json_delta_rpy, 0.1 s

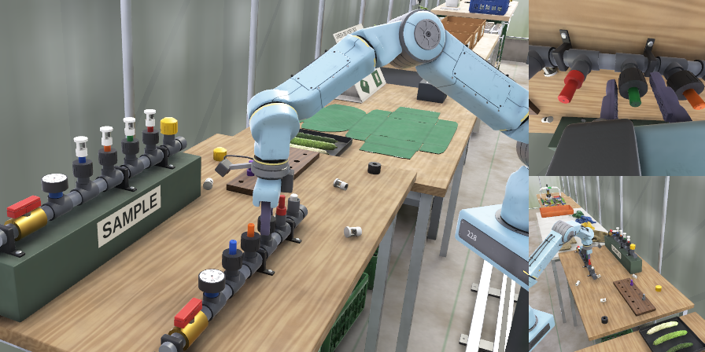R 689 -41 85, 0 0 -100, 46 89 0, 42. Base. Camera 1078 882 571, -35 -86 -37, -93 36 5

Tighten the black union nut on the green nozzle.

{"arm": {"grip": 0.39}}
